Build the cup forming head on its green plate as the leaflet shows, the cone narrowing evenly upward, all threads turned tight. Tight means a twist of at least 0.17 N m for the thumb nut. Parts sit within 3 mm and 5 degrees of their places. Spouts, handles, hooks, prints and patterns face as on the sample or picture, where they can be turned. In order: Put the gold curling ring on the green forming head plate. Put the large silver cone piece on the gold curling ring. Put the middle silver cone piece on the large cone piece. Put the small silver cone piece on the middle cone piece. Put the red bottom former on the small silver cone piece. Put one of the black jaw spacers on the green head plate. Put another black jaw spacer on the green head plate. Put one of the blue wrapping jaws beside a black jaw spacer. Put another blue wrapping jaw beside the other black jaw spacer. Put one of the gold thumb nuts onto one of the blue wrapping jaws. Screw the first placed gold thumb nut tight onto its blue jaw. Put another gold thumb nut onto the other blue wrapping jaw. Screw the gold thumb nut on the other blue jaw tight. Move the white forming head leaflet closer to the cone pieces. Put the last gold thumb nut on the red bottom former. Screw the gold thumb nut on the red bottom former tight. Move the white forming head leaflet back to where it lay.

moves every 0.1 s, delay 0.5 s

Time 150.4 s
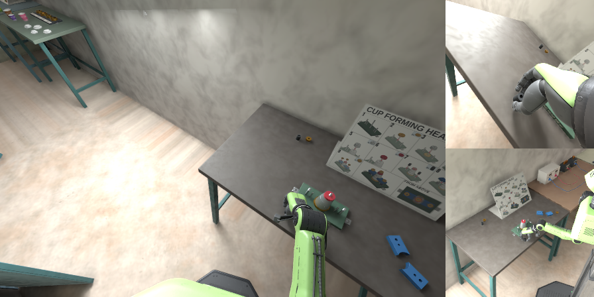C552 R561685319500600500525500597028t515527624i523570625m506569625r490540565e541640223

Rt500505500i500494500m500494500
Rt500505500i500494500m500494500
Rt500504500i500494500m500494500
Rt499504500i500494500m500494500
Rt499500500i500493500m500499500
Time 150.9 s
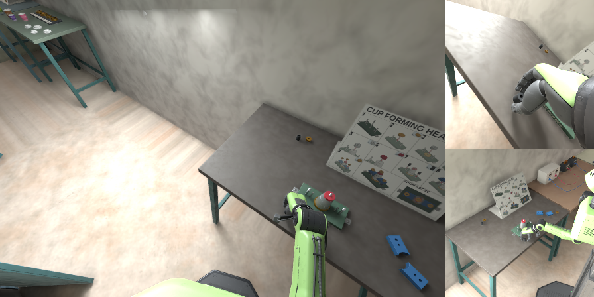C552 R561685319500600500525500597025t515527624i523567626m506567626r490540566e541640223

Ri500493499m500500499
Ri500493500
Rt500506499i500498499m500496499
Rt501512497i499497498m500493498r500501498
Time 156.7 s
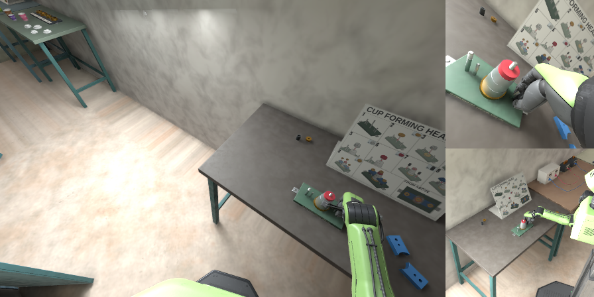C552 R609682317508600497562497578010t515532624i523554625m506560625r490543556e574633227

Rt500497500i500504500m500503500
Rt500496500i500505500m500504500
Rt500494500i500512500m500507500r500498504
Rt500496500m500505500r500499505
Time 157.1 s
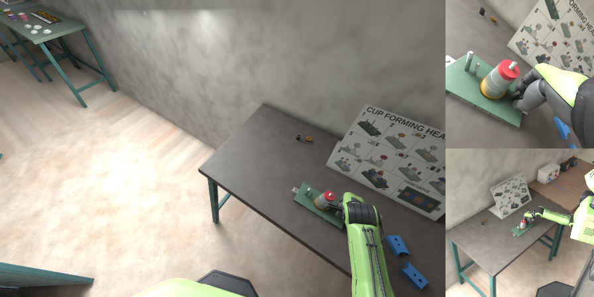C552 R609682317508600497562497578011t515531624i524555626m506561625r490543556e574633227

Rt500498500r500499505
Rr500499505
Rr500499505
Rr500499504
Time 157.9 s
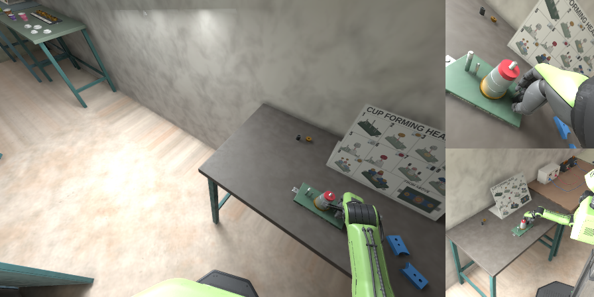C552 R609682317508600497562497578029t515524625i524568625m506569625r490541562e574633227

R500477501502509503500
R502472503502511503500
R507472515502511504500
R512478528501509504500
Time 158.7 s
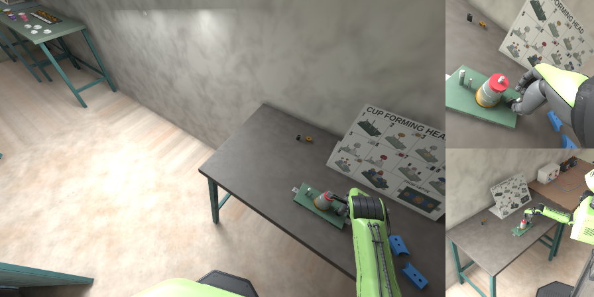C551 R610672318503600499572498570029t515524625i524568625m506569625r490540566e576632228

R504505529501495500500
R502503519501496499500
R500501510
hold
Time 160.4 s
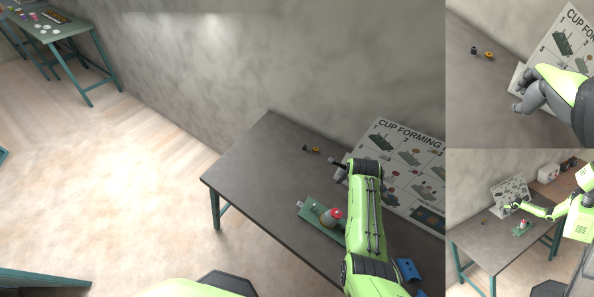C552 R616671347500600500569500573029t515524625i524568625m506569625r490540566e576625258

B519502511
R500497496
hold
hold
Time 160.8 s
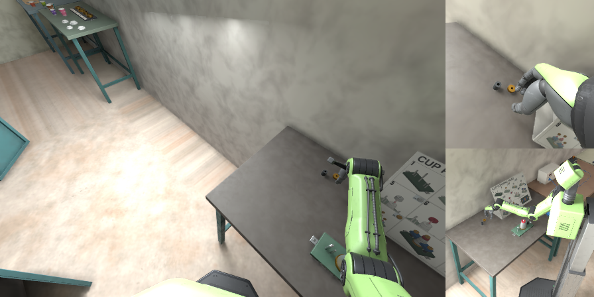C552 R616671346500600500569501573029t515524625i524568625m506569625r490540566e576625258

hold
hold
hold
hold
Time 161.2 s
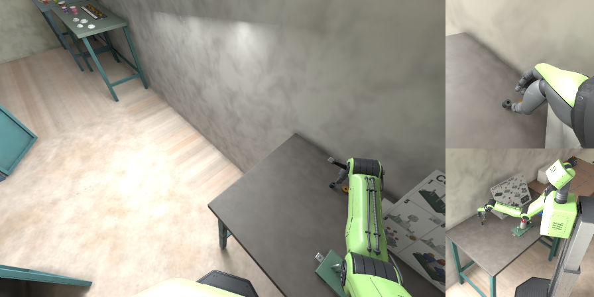C551 R617671346500600500569500573029t515524625i524568625m506569625r490540566e576625259

hold
R499506501500499500500t500499500i500502500m500501500 B500500500
R498512503500498500500
R497515502500498500500m500501500
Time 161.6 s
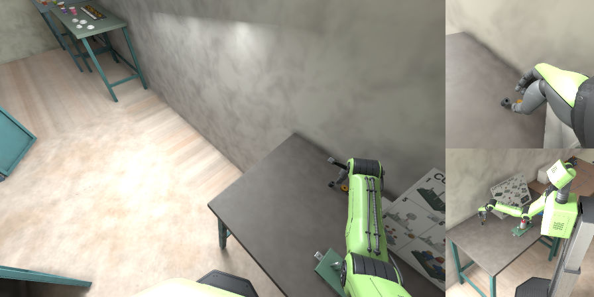C552 R617671346500600500569500573029t515524625i524568625m506569625r490540566e576625258

R498513501501498500500
R498508500
R499503500
hold
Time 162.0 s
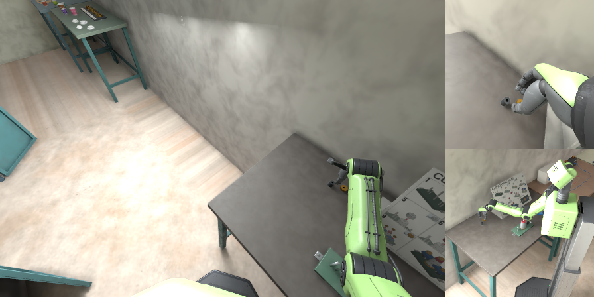C552 R616673347500600500568500573031t515524625i524570625m506570626r490540566e576625259

hold
R499504502500499500500
R497509503499498500500
R497514503499497500500
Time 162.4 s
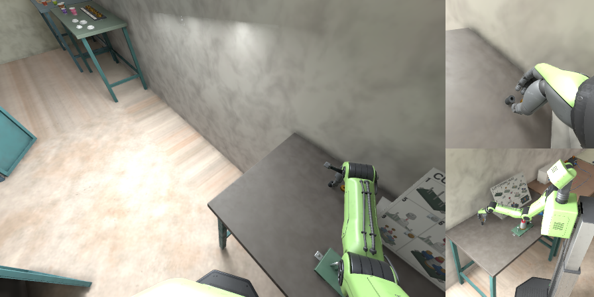C552 R616677347500600501567500575032t515524625i524570625m506570626r490540566e575626259

R497517503
R498516501500498500500
R499512500
R500506500
hold
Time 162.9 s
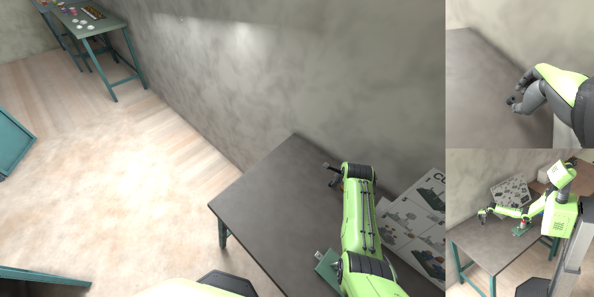C552 R615679348500600500565500576032t515524625i524570625m506570626r490540566e574625260

R500500500
hold
hold
Rt500506500i500495500m500494500
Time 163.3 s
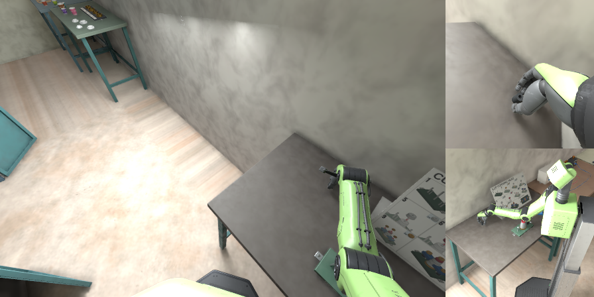C552 R614685349500600500563500577032t515524625i524570625m506570626r490540566e573625261

hold
Ri500495500m500494500
Rt500505500i500494500m500494500
Rt500504500i500495500m500494500
Rt500505500i500494500m500494500
Rt500500499i500494500m500499500
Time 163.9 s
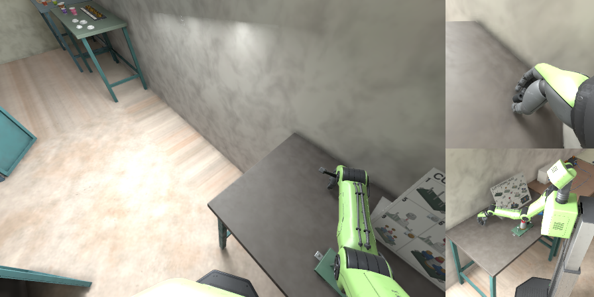C552 R614685349500600500563500577024t515528625i524567626m506566626r490540566e573625261

Ri500494500m500500499
Rt500503499i500497499m500498498
Rt501511498m500494498r500500499
Rt501516496i499496498m500492497r500500497
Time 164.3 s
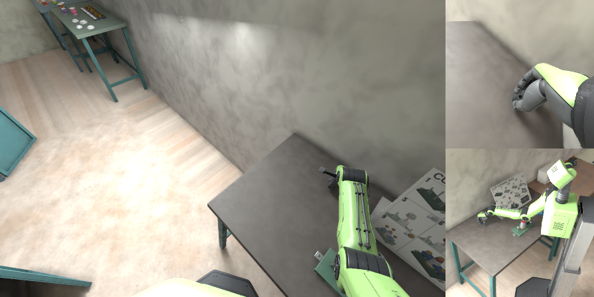C552 R614685349500600500563500577015t515531625i524560626m506561626r490540566e573625261

hold
Ri498494498m499492497r500500497
Rm499491497r500500497
hold
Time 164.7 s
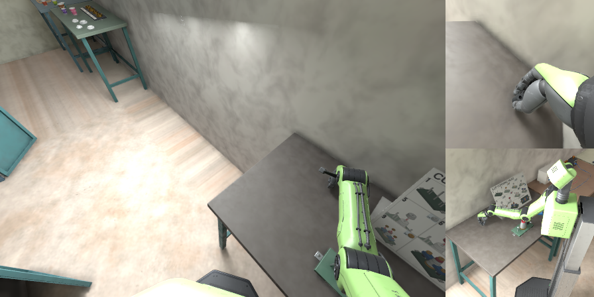C552 R614685349500600500563500577013t515530625i524557626m507560625r490540566e573625261

Rr500500497
hold
R500496500r500501497
R500489500
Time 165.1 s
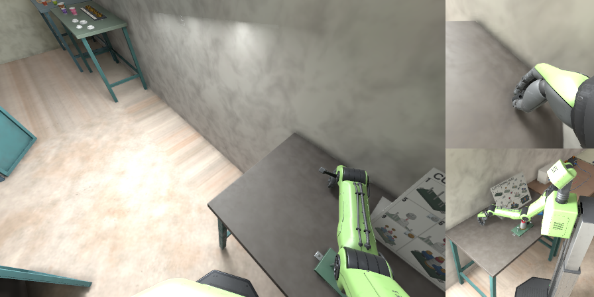C552 R614685349500600500563500577012t515532624i524558625m506560626r490540562e573625261

R493483502500499500500
R480479505500496500500r500501498
R465479507499492500500
R455480508499488500500
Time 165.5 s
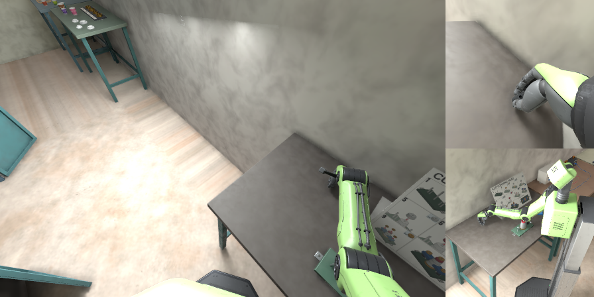C552 R614685349500600500563500577012t515532624i523558625m506560626r490541559e573625261

R449480507499486500500
R448479505500486500500r499501500
R452479502500487500500t501515496m500491496
R457480500500488500500t501517495i499493497m499490495
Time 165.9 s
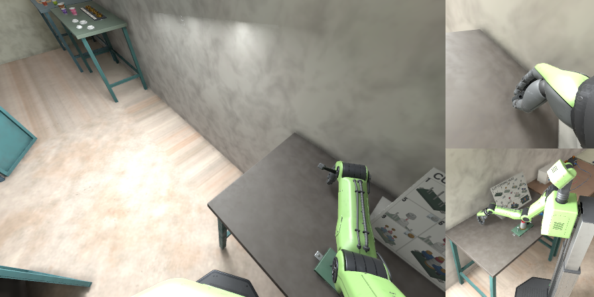C552 R607677350500600500559500581012t515532624i523558625m506560626r490542556e570627260

R465483500501490500500t501518494i499492497m499489495
R475487499501493500500
R485493499500496500500t500513496i499495498m500492496
R493496500
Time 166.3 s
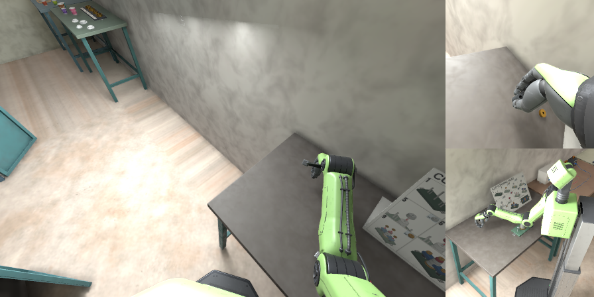C552 R587668352500600499542501591012t515532624i523558625m506560626r489543556e561631259

hold
hold
hold
B497500498
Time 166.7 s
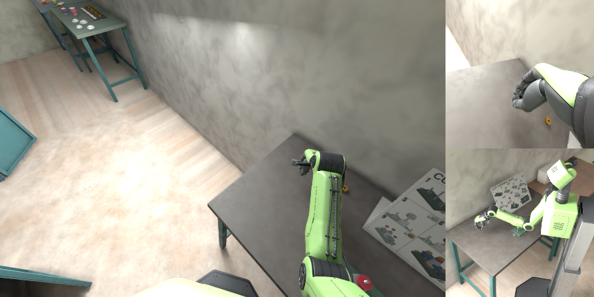C552 R577663351501600500532499595011t515532624i524557625m506560626r489543556e555632258

B487500491
R500500499500500500500 B473500481
B459501472
R500497495 B448502464
B440502459
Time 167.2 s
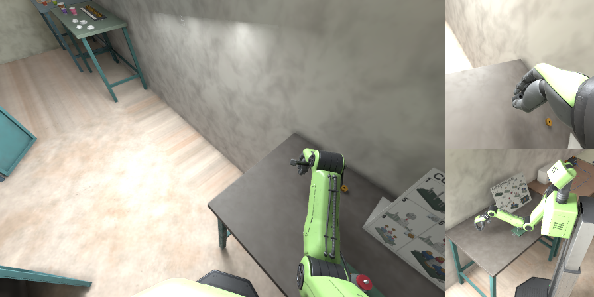C552 R576662351500600500531500595011t515532624i524557625m506560626r489543556e554632258

B436502457
B436502456
B439502457
B446502462
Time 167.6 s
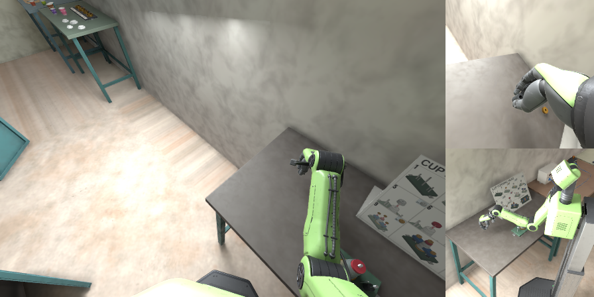C552 R576663351500600500531500595011t515532624i524557625m506560626r489543556e554632254

B456501469
B470501478
B484500489
R500502504
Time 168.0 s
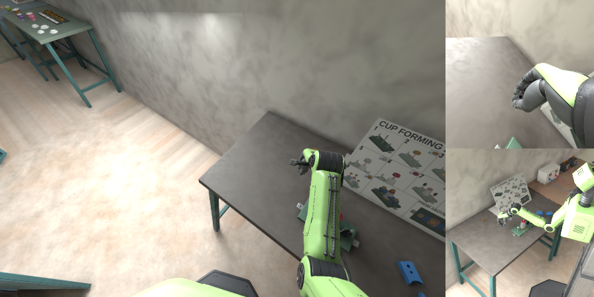C551 R576663351500600500531500595011t515532624i524557625m506560626r489543556e554632255

hold
hold
hold
hold
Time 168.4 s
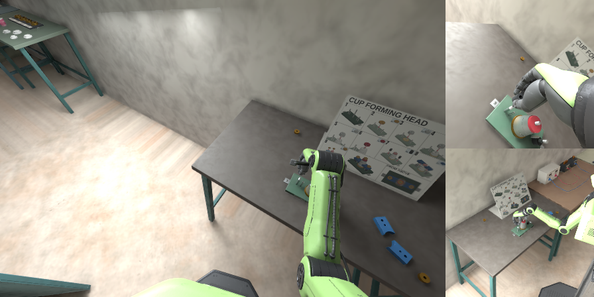C551 R576662352500600501531499595011t515532624i524557625m506560626r489543556e554632259

hold
hold
hold
R501500499500501500500
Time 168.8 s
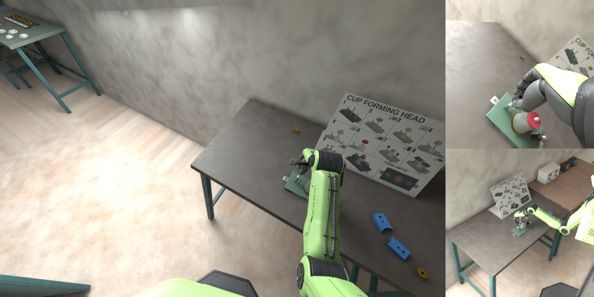C552 R576663351500600500531500595011t515532624i524557625m506560626r489543556e554632258

R503500499
R502500499500501500500
hold
R500500500
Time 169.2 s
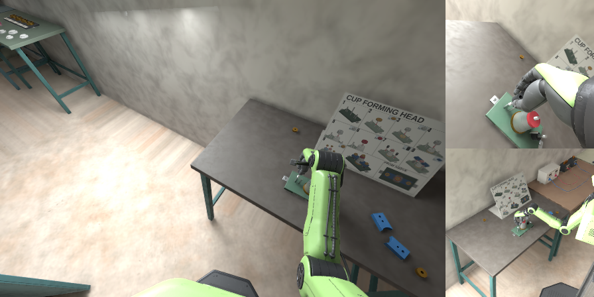C552 R576663351500600500531500595011t515532624i524557625m506560626r489543556e554632258

hold
hold
R499505500
R498511500500499500500
